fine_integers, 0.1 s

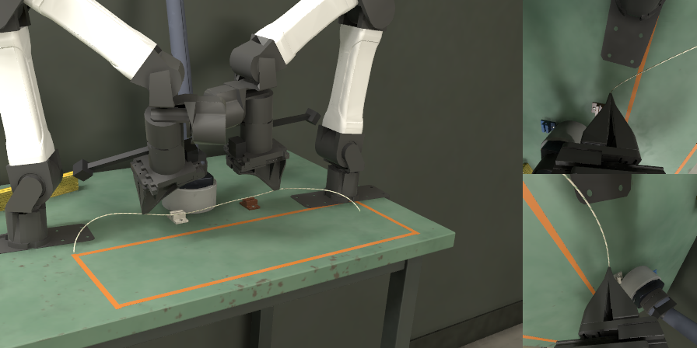R 85 -114 859, -39 22 -89, -92 -8 38, 0. L 60 150 862, -12 12 -99, 99 5 -11, 0. Camera 1107 -465 1305, -83 46 -33, 47 88 6
8546,-11421,85945,21245,-20398,-6758,0,5983,15007,86207,-20574,-21448,-77,0

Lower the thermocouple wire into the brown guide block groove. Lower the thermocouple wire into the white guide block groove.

8115,-11428,85633,21274,-20415,-6678,0,5503,15126,85944,-20033,-21569,-49,0
